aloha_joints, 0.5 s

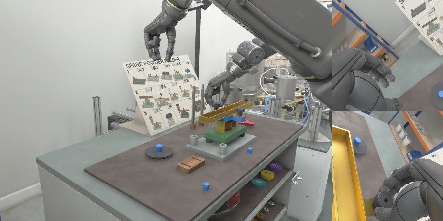R joints 122 46 -131 114 87 -28 25, 518 -123 142, 4 4 -100, 72 69 6, 19, tips 12 23 104, 20 54 105, 5 56 105, -9 34 48, -18 34 43. L joints 135 39 -114 105 91 -70 64, 534 138 321, 0 0 -100, -100 0 0, 25, tips 13 -21 105, 20 -58 105, 5 -58 105, -8 -34 56, -18 -33 50. Torso joints 717. Base. Camera 29 688 397, 64 -71 -29, -75 -67 0
[2.356, 0.687, -1.987, 1.829, 1.596, -1.229, 1.115, 0.31, 0.013, -0.021, 0.105, 0.020, -0.058, 0.105, 0.005, -0.058, 0.105, -0.008, -0.034, 0.056, -0.018, -0.033, 0.050, 2.128, 0.805, -2.287, 1.981, 1.517, -0.491, 0.443, 0.24, 0.012, 0.023, 0.104, 0.020, 0.054, 0.105, 0.005, 0.056, 0.105, -0.009, 0.034, 0.048, -0.018, 0.034, 0.043, 0.717, 0.000, 0.000, 0.000]

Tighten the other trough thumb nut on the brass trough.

[2.356, 0.689, -1.988, 1.832, 1.594, -1.228, 1.117, 0.31, 0.013, -0.020, 0.104, 0.020, -0.058, 0.105, 0.005, -0.058, 0.105, -0.008, -0.034, 0.056, -0.018, -0.033, 0.051, 2.039, 0.805, -2.143, 2.087, 1.064, -0.808, 1.157, 0.05, 0.015, 0.043, 0.097, 0.019, 0.046, 0.103, 0.005, 0.046, 0.101, -0.009, 0.036, 0.047, -0.017, 0.034, 0.043, 0.717, 0.000, 0.000, 0.000]
